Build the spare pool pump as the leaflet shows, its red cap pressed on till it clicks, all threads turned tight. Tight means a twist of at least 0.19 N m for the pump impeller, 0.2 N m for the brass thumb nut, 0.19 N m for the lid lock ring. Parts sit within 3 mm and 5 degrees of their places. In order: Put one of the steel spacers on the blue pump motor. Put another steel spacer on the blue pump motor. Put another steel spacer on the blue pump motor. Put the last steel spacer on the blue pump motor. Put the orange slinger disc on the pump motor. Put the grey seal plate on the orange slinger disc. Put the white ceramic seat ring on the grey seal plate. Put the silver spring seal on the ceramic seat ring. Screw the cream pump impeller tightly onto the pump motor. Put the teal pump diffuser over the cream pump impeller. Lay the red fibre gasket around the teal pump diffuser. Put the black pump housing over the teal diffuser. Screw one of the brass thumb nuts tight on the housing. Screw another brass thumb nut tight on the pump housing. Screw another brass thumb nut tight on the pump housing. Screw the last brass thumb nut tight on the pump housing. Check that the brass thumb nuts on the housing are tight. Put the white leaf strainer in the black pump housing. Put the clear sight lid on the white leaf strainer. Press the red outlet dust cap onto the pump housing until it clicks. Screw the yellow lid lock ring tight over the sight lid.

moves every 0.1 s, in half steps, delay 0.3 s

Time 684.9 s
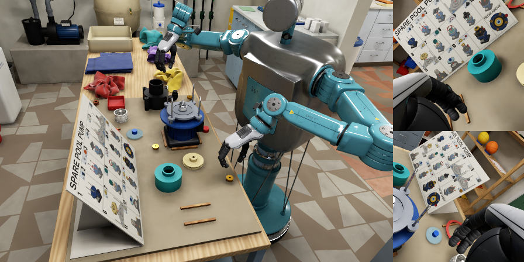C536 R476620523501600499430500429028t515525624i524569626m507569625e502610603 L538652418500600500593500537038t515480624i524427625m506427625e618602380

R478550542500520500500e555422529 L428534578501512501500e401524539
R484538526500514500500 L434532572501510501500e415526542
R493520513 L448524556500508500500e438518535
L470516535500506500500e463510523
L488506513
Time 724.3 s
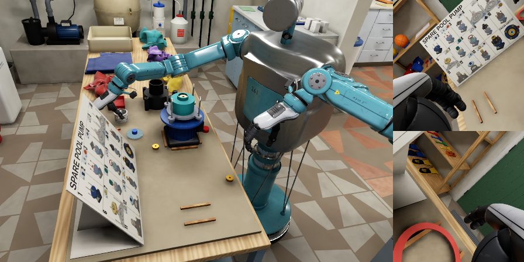C536 R420668481498600498412498452096t514473614i521621615m504621616e491629547 L559623399499600501592501538047t515484625i524422626m507422625e648595383

L536522449500488500500
L517510475
L504504493499498499500
L500500500
hold
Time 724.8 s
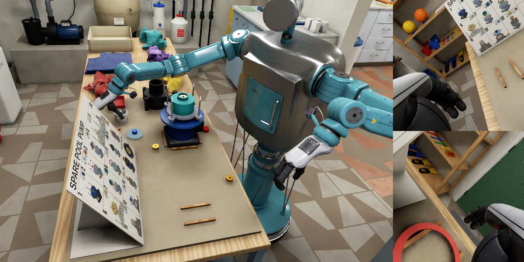C536 R420668481498600498412497452096t514473614i521621615m504621616e491629547 L575633377499600501584500554047t515484625i524422626m507422625e667599391

R500504497
R501518490
R499532483
R499544480
R501546479500500503500
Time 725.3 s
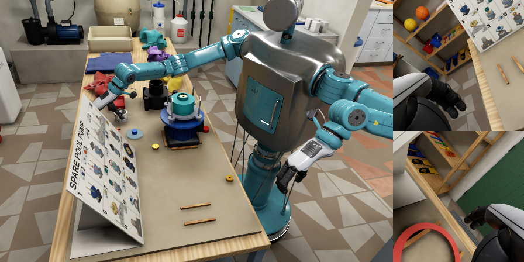C536 R420668481498600498412497452096t514473614i521621615m504621616e491629547 L576633376500600500584500555047t515484625i524422626m507422625e668599392

R499542486
R500532494
R500516500
R500504500
hold
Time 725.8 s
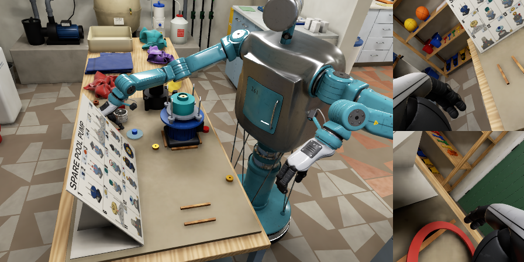C536 R420678476497600499412496452096t514473614i521621615m504621616e493632541 L575633376500600500584500555047t515484625i524422626m507422625e668599392

Rt501503502i500497502m500497502
Rt501505503i500495503m500495503
Rt501504503i500495503m500495503
Ri500496503m500496503
Rt500501501i500497502m500496503
Rt500502501i500497503m500496503
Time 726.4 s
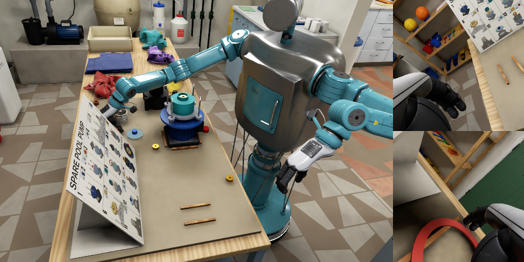C536 R420680476497600498412496452096t515476616i521617617m504618618e493633541 L575633376500600500584500555047t515484625i524422626m507422625e668599392

Rt500503502i500496503m500495503
Rt500503502i500495503m500495503
Rt500503502i500492504m500495503
Rt500500499i500497501m500500499
R500502500t500504501i500496501m500500499
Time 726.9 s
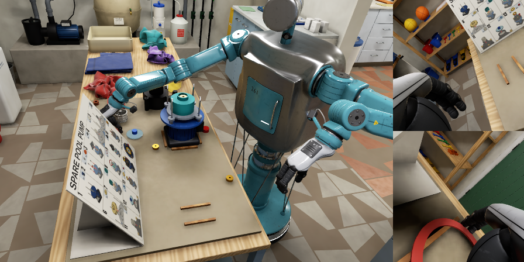C536 R420680476497600498412496452096t515480619i521612621m504611623e493633541 L575633376500600500584500555047t515484625i524422626m507422625e668599392

Rt500509502i500494501m500499499
Rt500510503i500494501m500497500
Rm500497501
Rt500507502
hold
hold
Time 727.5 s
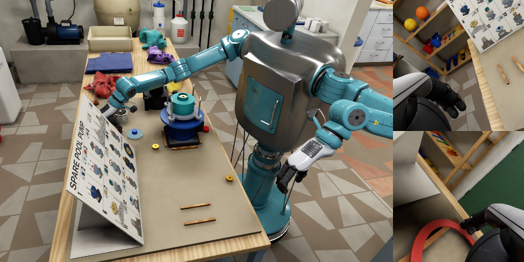C536 R420680476496600498412496452096t515482619i521610623m504610622e493633541 L576633376500600500584500555047t515484625i524422626m507422625e668599392

R500502500
R500498500
R500494500
R500490500
R501488501t498505501i500496501
R500488500t500507502i500494502m500496502
hold
R500496500
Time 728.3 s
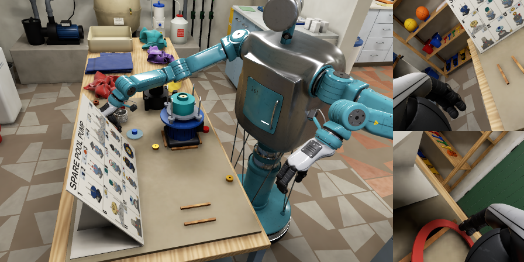C536 R420678476496600498412496452096t516486621i521603625m504608623e493632541 L576633376500600500584500555047t515484625i524422626m507422625e668599392

Rt500504502i500498501m500497501
Rt500495500i500501499m500495500
Rt500496501i500501499
Rt500497500i500500499m500496500
Rt500502501i500497499m500495500
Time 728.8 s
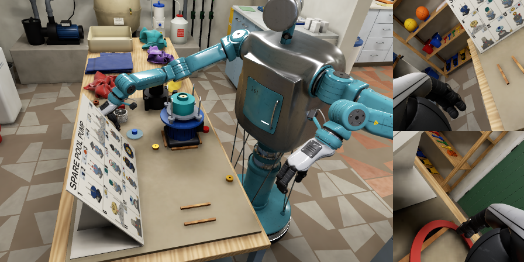C536 R420676476497600498412496452092t515493623i521597627m504603626e492632541 L575633376500600500584500555047t515484625i524422626m507422625e668599392

Rt500504501m500495500
Ri500496500m500495500
Rt500506501i500495500m500495500
Rt500506500i500495500m500495500
Ri500495500m500495500
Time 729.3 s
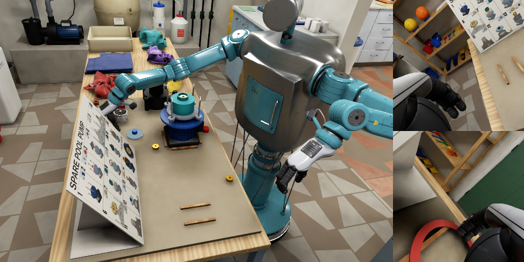C536 R420676476497600498412496452090t515490624i521595625m504596625e492632541 L575633376500600500584500555047t515484625i524422626m507422625e668599392

Rt500504500i500495500m500495500
Rt500505500i500495500m500495500
Rt500505500i500495500m500495500
Rt500505500i500495500m500495500
Rt500505500i500495500m500495500
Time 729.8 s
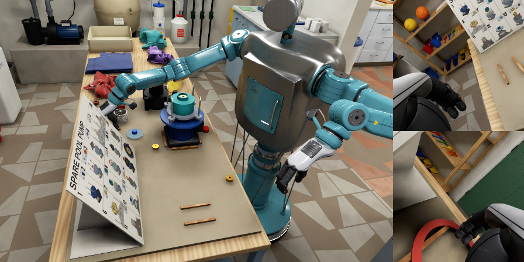C536 R420676476497600498412496452074t515498624i521587625m504588625e492632541 L575633376500600500584500555047t515484625i524422626m507422625e668599392

Rt500505500i500495500m500495500
Rt500505500i500495500m500495500
Rt500505500i500495500m500495500
Rt500505500i500495500m500495500
Rt500505500i500495500m500495500
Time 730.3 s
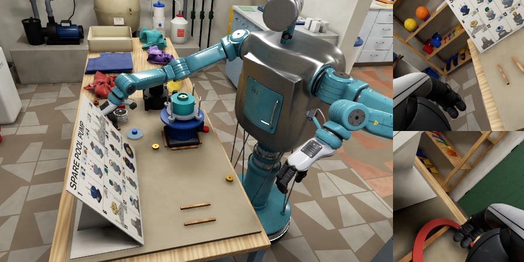C536 R420676476497600498412496452060t515505624i521580625m504581625e492632541 L575633376500600500584500555047t515484625i524422626m507422625e668599392

Rt500505500i500495500m500495500
Rt500505500i500495500m500495500
Rt500505500i500495500m500495500
Rt500499500i500495500m500495500
Rt500498500i500495500m500495500
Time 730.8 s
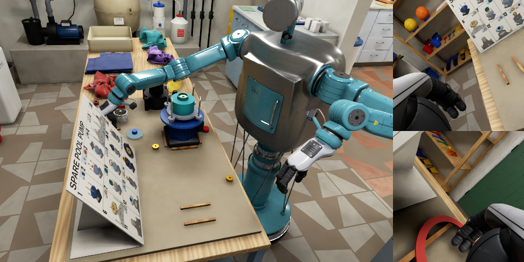C536 R420676476497600498412496452044t515512624i521571625m504572625e492632541 L575633376500600500584500555047t515484625i524422626m507422625e668599392

Ri501495500m500495500
Ri501495500m500495500
Ri500495500m500495500
Ri500495500m500495500
Ri500495500m500495500
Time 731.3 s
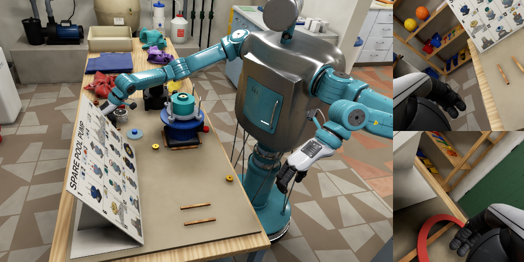C536 R420676476497600498412496452036t515513624i521564625m505565625e492632541 L575633376500600500584500555047t515484625i524422626m507422625e668599392

Ri500494500m500495500
Ri500494500m500495500
Ri500494500m500494500
Rm500494500
Rt500509500i500497499m500499499
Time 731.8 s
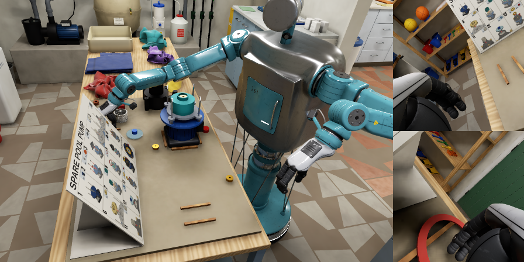C536 R420677476497600498412496452029t515512624i521556626m505557626e492632541 L575633376500600500584500555047t515484625i524422626m507422625e668599392

Rt501514499i499494498m500498499
Rt500509500i500499500
Rt500508500
Rt499506500
Rt500507500i500501500
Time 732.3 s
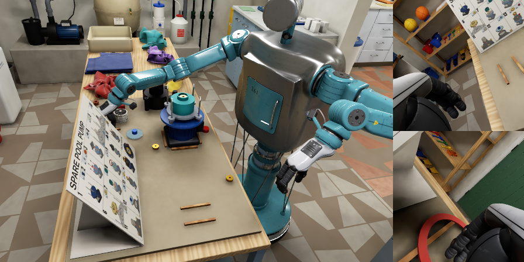C536 R420676476497600498412496452016t515519624i521549625m505552625e492632541 L575633376500600500584500555047t515484625i524422626m507422625e668599392

Rt500508500
Rt500507500
Rt500507500
Rt500506500
Rt500506500
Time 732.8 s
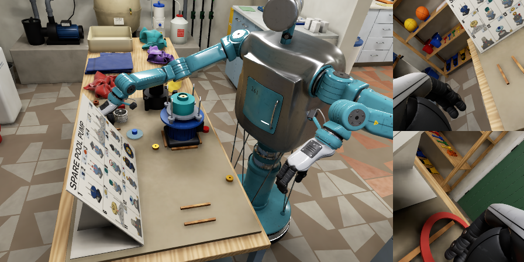C536 R420676476497600498412496452002t515531624i521547624m505550625e492632541 L575633376500600500584500555047t515484625i524422626m507422625e668599392

Rt500507500
Rt500507500
Rt500506498i500501500m500499500
R496504499t501507498i500499500
R494506497t501506497
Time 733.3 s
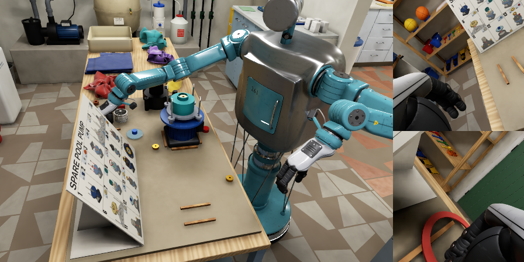C536 R420676476497600498412496452000t515537625i521548625m505550625e492631541 L576633376500600500584500555047t515484625i524422626m507422625e668599392

R497508497t501506498m500499500
R501508499t501504499i500499499
R503510503t501504499i500498499
R501508501
hold
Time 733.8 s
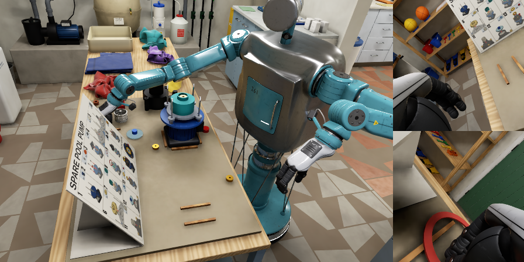C536 R419678476497600498412496452000t515540624i521550626m505550625e493631540 L575633376500600500584500555047t515484625i524422626m507422625e668599392

Ri499497499
hold
hold
Rt500502499i500499499m500501500
Rt500492501i501510502m499512502
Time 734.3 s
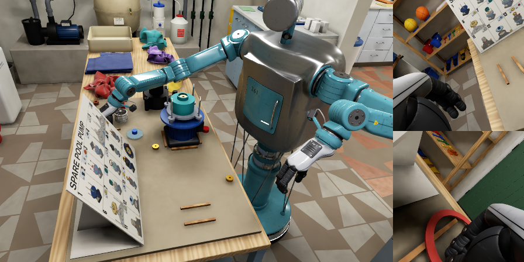C536 R419679476497600498412496452000t515540624i521550625m505549625e493632540 L575633376500600500584500555047t515484625i524422626m507422625e668599392

Rt500477501i501525502m499524502
Rt500471500i500526500m500527500
Rm500518499
Ri499513498m500513499
hold
hold
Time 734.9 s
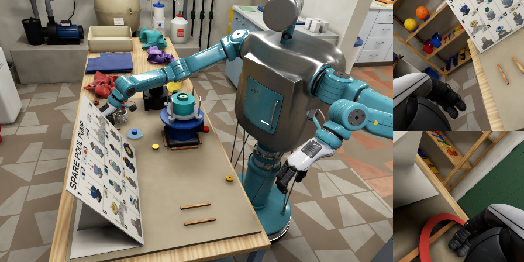C536 R419679476497600498412496452041t515517625i522574627m504574626e493632540 L575633376500600500584500555047t515484625i524422626m507422625e668599392

Ri500501500
hold
hold
hold
R500494500
R499486499
